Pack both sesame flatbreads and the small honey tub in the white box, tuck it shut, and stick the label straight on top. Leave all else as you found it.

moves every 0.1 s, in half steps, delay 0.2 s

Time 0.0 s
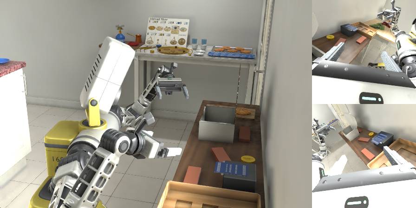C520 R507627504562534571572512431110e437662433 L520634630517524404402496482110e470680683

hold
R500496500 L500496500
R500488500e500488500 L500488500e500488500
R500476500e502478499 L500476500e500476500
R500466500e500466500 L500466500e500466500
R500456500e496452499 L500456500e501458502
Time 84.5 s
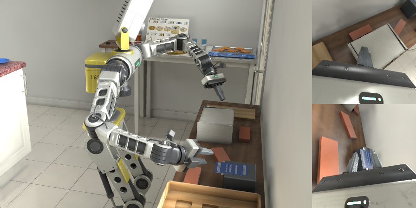C520 R547658538577533554546412489035e448636553 L582648667538571441416499445000e536598766

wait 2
R521526494499502498500
R540548488
R545536489
R537512491498500501500
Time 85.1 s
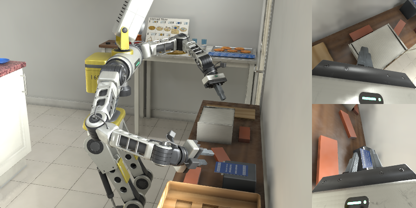C520 R550661537578533554545412488035e454639554 L582648667538571441416500445000e536598766

R520502496498500501500
R506500498
hold
hold
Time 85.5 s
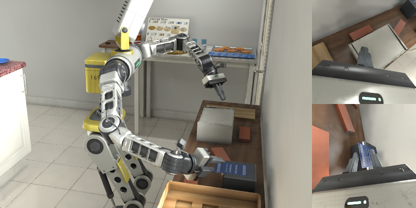C520 R557664536578533554545412489035e461640555 L582648667538571441416499445000e536598766

R498498501500500500477
R498496501500500500465
hold
R496508501
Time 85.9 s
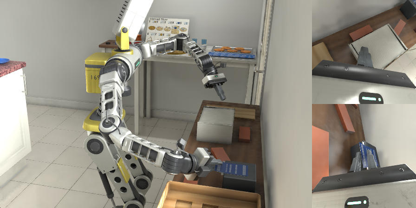C520 R556664536578533554545411489005e461640555 L582648667538571441416499445000e536598766

R494502502501498504500
R492490502
R490468503499500498500
R493446504497500490500
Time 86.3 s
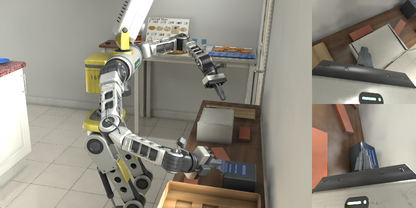C520 R556662536577533554545412489000e460639554 L582649667538571441416499445000e536598766

R497434511496498487500
R503430524497496484500
R514448556499490490500
R526468588499484496500
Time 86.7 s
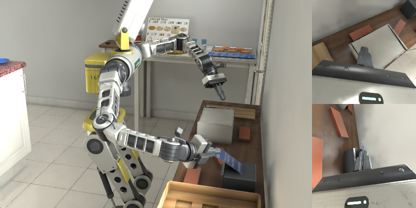C520 R555650538579528554538408492000e456636553 L582648667538571441416499445000e536598766

R530478602500482500500
R531480604500480500500
R531480604500482500500
R529482604501482502500
